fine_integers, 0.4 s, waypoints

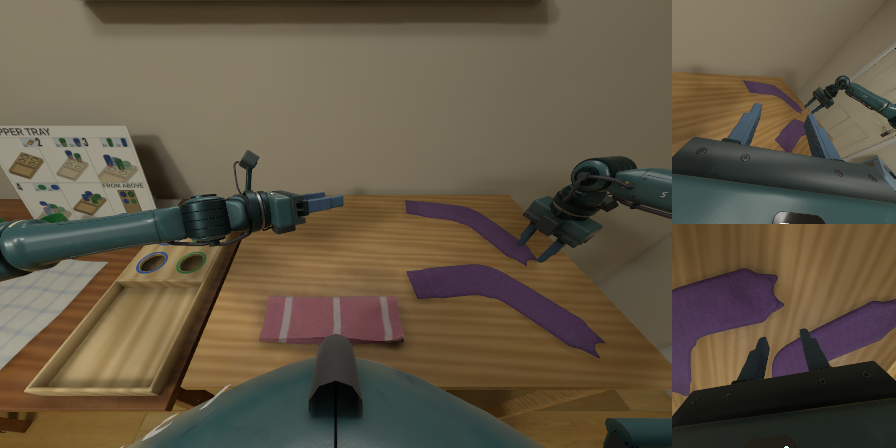R 470 -483 175, 0 0 -100, -93 -37 0, 44. L 469 16 329, 48 -85 -19, -74 -52 42, 60. Base. Head 0 43. Camera 112 0 596, 73 0 -68, 0 -100 0
47046,-48257,17545,-26008,17558,-7,4369,46901,1617,32903,18325,-5758,11585,6026,0,0,0,-11,7513

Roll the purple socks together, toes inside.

49410,-52772,16528,-26247,17298,-17,4369,48747,3320,35577,16083,-8951,15258,6026,6,1,0,-7,7497
